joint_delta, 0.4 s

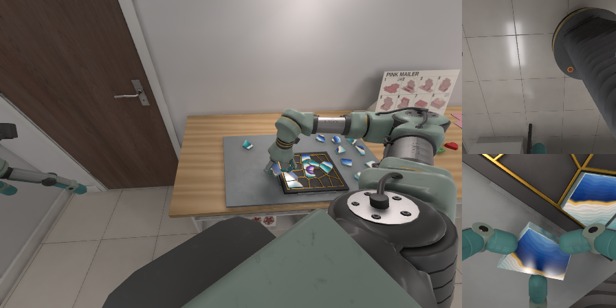R joints 54 80 -71 121 -132 94 35, 347 -412 57, 0 0 -100, -93 37 0, 42, tips 0 -29 133, 25 13 132, -25 13 132. L joints 107 49 -81 120 -116 129 -62, 394 220 316, 0 0 -100, 0 -100 0, 142, tips 0 82 147, 71 -41 147, -71 -41 147. Torso joints 428. Base. Head -31 48. Camera 92 -42 611, 57 -34 -75, -51 -86 0

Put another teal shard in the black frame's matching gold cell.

R461546520391565429596485t500503498i491497496m509497496 L500500499499500500499500 B500500500 E501500
